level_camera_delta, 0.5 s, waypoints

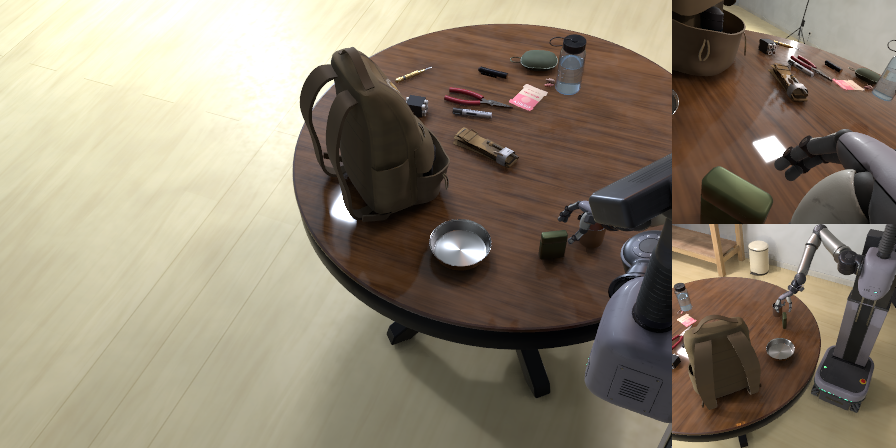R 398 1415 1162, -53 85 -4, -6 0 100, 54, tips 12 8 104, 20 74 106, 5 75 105, -9 34 55. Camera 2268, -8 75 65, 99 11 0

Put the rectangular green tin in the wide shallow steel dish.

R472543498500500500483t501509500i500491500m500489499r500500500
